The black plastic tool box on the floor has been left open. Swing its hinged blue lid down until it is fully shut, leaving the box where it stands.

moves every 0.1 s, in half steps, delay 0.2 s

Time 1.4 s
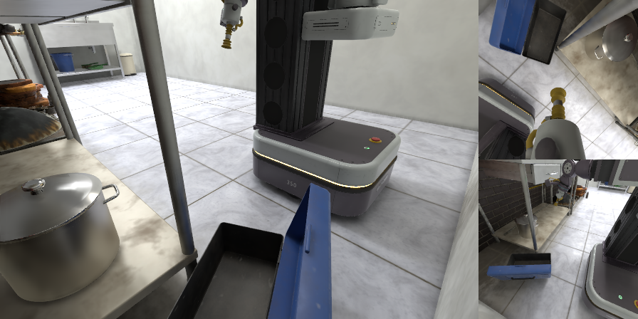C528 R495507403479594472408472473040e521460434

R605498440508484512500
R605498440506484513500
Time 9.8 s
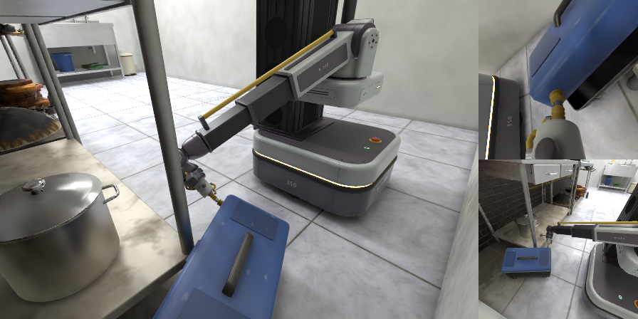C528 R483614391572556460433542438000e470574422

R489558502493504477500
R493546501495504483500
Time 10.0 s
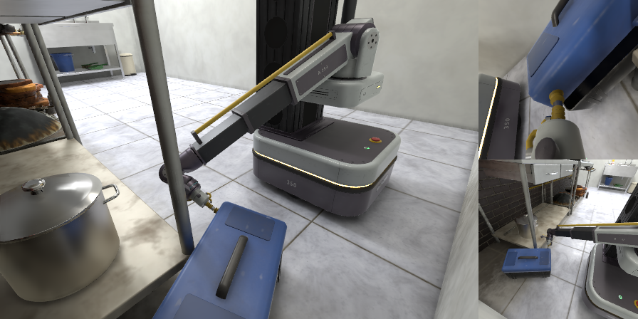C528 R480622392578546457438547437000e463586423

R497532500496502487500
R497524500496502490530
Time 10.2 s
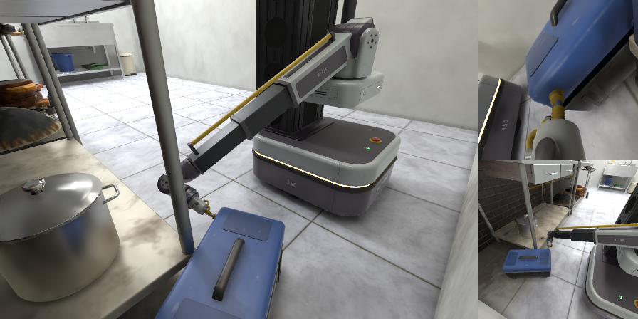C528 R479628393581538455441550436000e460596424

R497512500499502496500
R494506500
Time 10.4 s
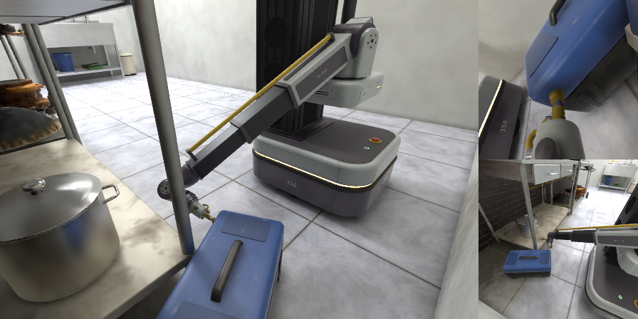C528 R479631393583533454444552436000e458602425

R494506500
hold
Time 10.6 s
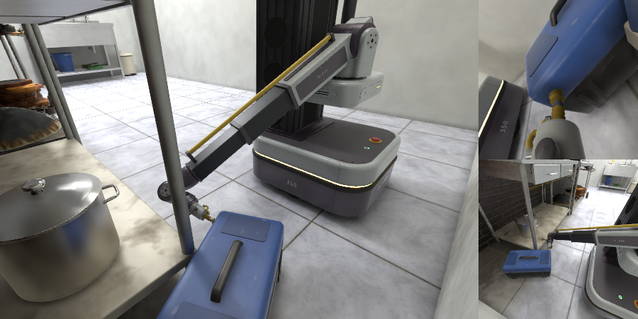C528 R478632393583531453444553436040e458604425

hold
hold
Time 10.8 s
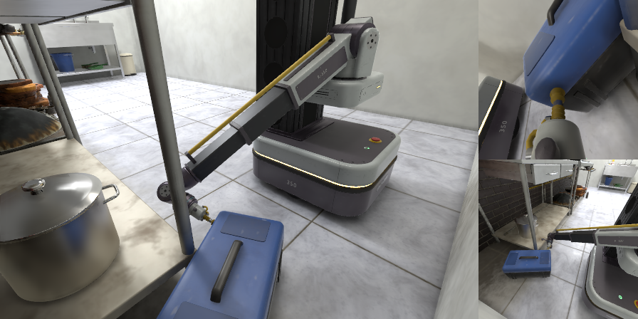C528 R478632393583531453444553436040e457604425

hold
hold
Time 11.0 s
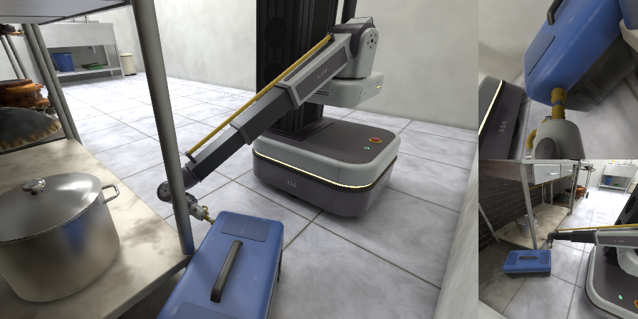C528 R478632393583532453444553436040e457604425

R491496505500504503500
R480490513500508506500
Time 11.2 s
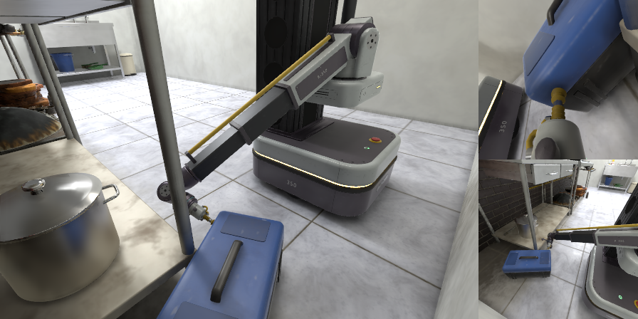C528 R478632393582532453444552436040e457604425

R468478521499516511500
R465470527499522517500
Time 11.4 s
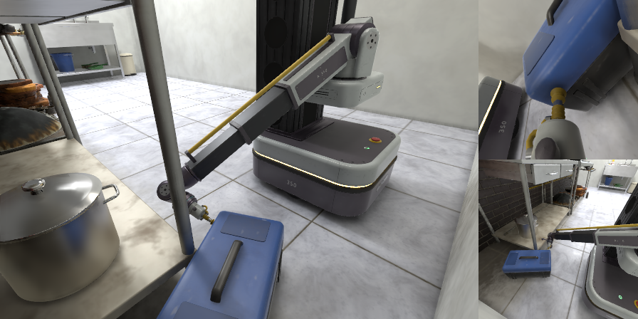C528 R477632393581533452442552437040e457604426

R468460530500526521500
R473456530500526524500
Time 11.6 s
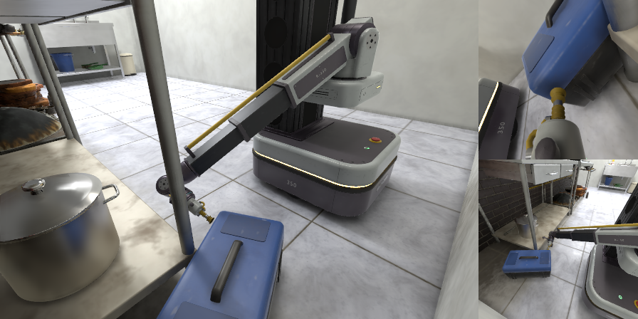C528 R473629396577536447436549441040e456601429

R482450528500526524500
R489448526502526526500
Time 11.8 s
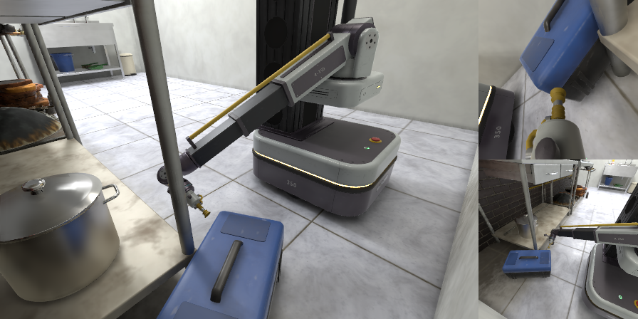C528 R470624399567543439426543448040e458592437

R496446525502528526500
R500448521502526526500
